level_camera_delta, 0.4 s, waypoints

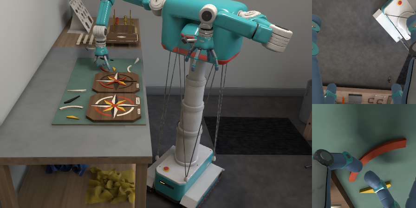R -294 757 1756, 3 100 -4, 82 0 57, 9, tips 0 -12 111, 95 0 110, 0 10 110, -95 0 110. L 225 500 1238, 0 100 0, -82 0 57, 126, tips 0 73 123, 73 0 123, 0 -73 123, -73 0 123. Base. Camera 793, 3 50 87, 100 -5 0

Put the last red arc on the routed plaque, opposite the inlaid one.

R500510503500500500504t500499501i501500499m500503502r498500498 L500500500 B500500500
